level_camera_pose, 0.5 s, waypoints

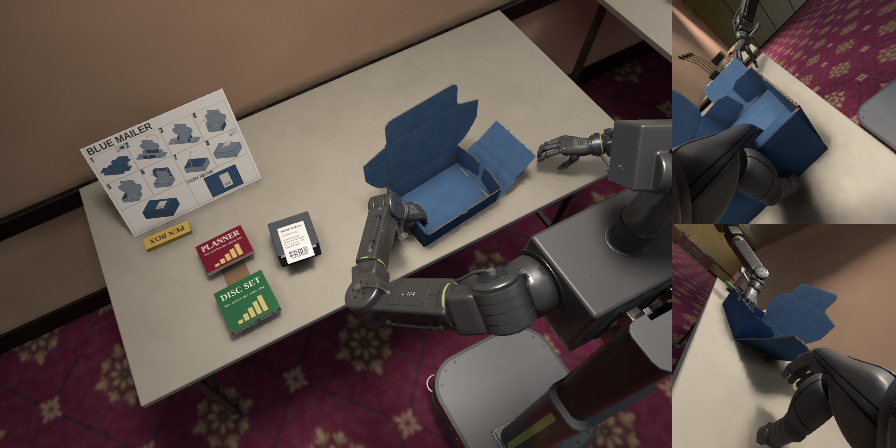R 515 1305 921, -47 88 7, -87 -48 14, 62, tips 13 2 105, 17 76 105, 3 76 106, -10 77 102, -23 78 91. L 105 1332 732, -6 100 -4, -86 -7 -51, 13, tips 14 -30 103, 20 -56 105, 3 -55 105, -11 -54 101, -23 -55 92. Base. Camera 2112, -8 87 49, 100 9 0
R629826480453588507413452514062t500500500i500500500m500500500r500500500l500500500 L526833433494600496414493449013t500500500i500500500m500500500r500500500l500500500 B500500500

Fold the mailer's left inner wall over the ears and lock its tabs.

Ri500500501l499500500 L526837433500600499414500449001t500497500i498501499m500501500r500502501l500501500
